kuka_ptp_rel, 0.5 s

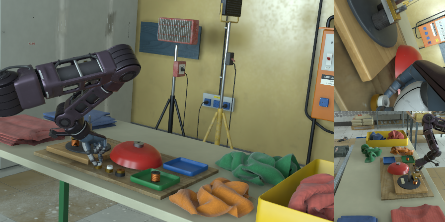R joints 112 33 -143 136 34 -77 105, 431 -164 35, 9 -37 -93, 99 13 4, 7, tips 13 25 104, 13 52 105, 6 37 54, -9 36 49, -18 35 44. Torso joints 568. Base. Camera -644 -1062 505, 84 51 -20, 53 -84 7

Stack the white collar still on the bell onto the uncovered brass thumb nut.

PTP_REL {A1 0.16, A2 0.14, A3 -0.03, A4 0.16, A5 0.03, A6 0.00, A7 -0.07}
GRIP(10.3)
SET_thumb({thumb_x -1.0, thumb_y -10.2, thumb_z 1.9})
SET_index({index_x -1.0, index_y 9.1, index_z 1.6})
